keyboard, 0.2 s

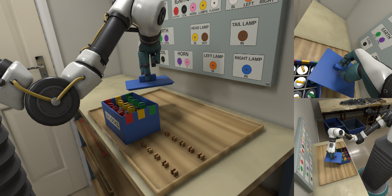R -16 154 619, 0 100 4, -12 -3 99, 8, tips 15 35 124, 24 57 125, 6 58 125, -10 41 57, -22 41 51. Base. Camera 1163, -4 35 93, 99 11 0

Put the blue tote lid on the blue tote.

> a16 s24 k1 e15 x8 ring 0 2 -1
